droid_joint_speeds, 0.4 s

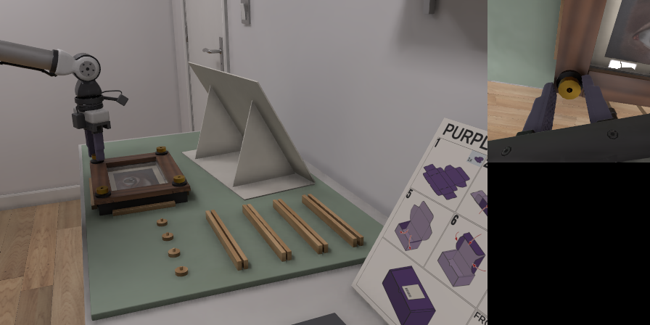R joints -97 98 105 111 89 73 165, 573 319 75, -1 0 -100, 3 -100 0, 33. Torso joints 684. Base. Camera 97 -893 456, 59 74 -32, 77 -63 -4

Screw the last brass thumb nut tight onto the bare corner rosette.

[0.00, -0.02, -0.01, -0.01, 0.00, 0.01, -1.95, 0.70, 0.002, 0.000, 0.000, 0.000]
